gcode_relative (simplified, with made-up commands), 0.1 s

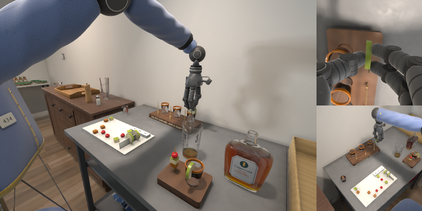R 945 -62 150, 0 2 -100, -89 -46 -1, 4, tips 0 -15 177, 15 11 178, -15 11 178. Base. Camera 529 -701 401, 31 90 -32, 95 -32 1

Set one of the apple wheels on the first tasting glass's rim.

G91 G1 X13.8 Y11.4 Z-0.2 A0.0 B0.4 C-0.2 S0.0
